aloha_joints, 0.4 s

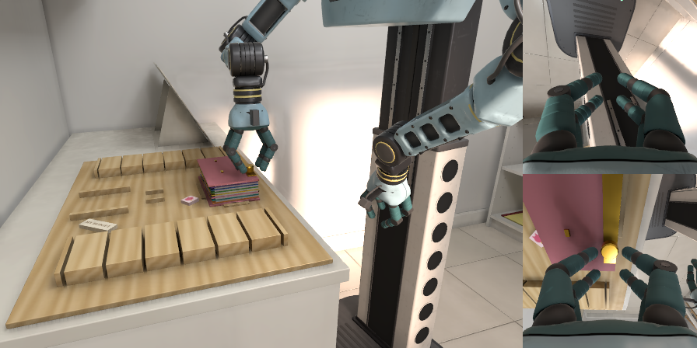R joints 36 32 -74 110 -137 86 80, 341 -56 884, 2 8 -100, -99 15 -1, 31, tips 18 -23 131, 19 24 131, -19 22 131, -19 -22 131. L joints 32 45 -114 110 -140 38 3, 74 86 760, -31 -35 -88, 22 -93 29, 19, tips 19 18 131, 19 -18 131, -19 -18 131, -19 18 131. Torso joints 831. Base. Camera 666 633 1140, -43 -84 -34, -89 46 -2
[0.553, 0.779, -1.989, 1.921, -2.446, 0.663, 0.051, 0.17, 0.019, 0.018, 0.131, 0.019, -0.018, 0.131, -0.019, -0.018, 0.131, -0.019, 0.018, 0.131, 0.624, 0.552, -1.291, 1.924, -2.391, 1.494, 1.400, 0.28, 0.018, -0.023, 0.131, 0.019, 0.024, 0.131, -0.019, 0.022, 0.131, -0.019, -0.022, 0.131, 0.831, 0.000, 0.000, 0.000]

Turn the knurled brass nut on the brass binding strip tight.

[0.553, 0.778, -1.989, 1.921, -2.446, 0.663, 0.051, 0.18, 0.019, 0.018, 0.131, 0.019, -0.018, 0.130, -0.019, -0.018, 0.130, -0.019, 0.018, 0.130, 0.805, 0.585, -1.486, 1.929, -2.230, 1.431, 0.427, 0.27, 0.018, -0.023, 0.131, 0.019, 0.024, 0.131, -0.019, 0.023, 0.131, -0.019, -0.024, 0.131, 0.831, 0.000, 0.000, 0.000]
